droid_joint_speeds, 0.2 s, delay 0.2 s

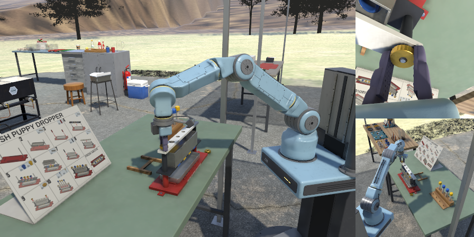R joints -5 48 17 60 -40 89 -13, 689 141 182, -1 -1 -100, -13 99 -1, 27. Torso joints 515. Camera 799 1012 596, -17 -93 -33, -98 19 -2

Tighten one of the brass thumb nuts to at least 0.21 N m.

[-0.06, 0.01, -0.15, -0.05, 0.11, 0.02, 0.61, 0.76, 0.000]
